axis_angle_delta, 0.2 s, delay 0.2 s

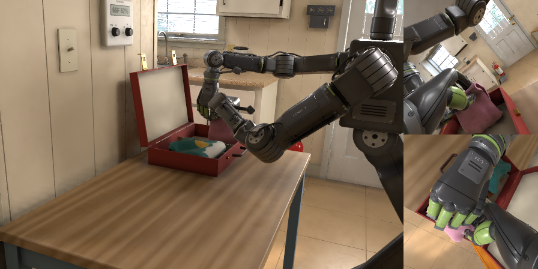R 579 -164 117, 0 -54 -84, 4 84 -54, 8, tips 17 38 123, 21 60 125, 4 62 125, -12 58 122, -28 60 109. L 498 -161 114, 11 -60 -79, -3 80 -60, 5, tips 15 -41 122, 21 -61 125, 4 -61 125, -13 -56 121, -27 -58 109. Base. Camera 75 1256 461, 35 -90 -27, -93 -38 4

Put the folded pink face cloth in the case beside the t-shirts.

right position: 0.1 2.7 -0.6; rotation: -0.02 0.08 1.00 0.5; gripper: 0.0; thumb: 0.0 1.5 -0.6; index: 0.0 -0.8 -0.3; middle: 0.0 -0.4 -0.1; ring: 0.0 0.0 0.0; little: 0.0 0.0 0.0
left position: 0.0 2.7 -0.6; gripper: 0.0; thumb: 0.3 -1.3 -0.5; index: 0.0 1.1 -0.3; middle: 0.0 0.5 -0.2; ring: 0.0 0.1 0.0; little: 0.0 0.0 0.0
base: 0.0 0.0 0.0
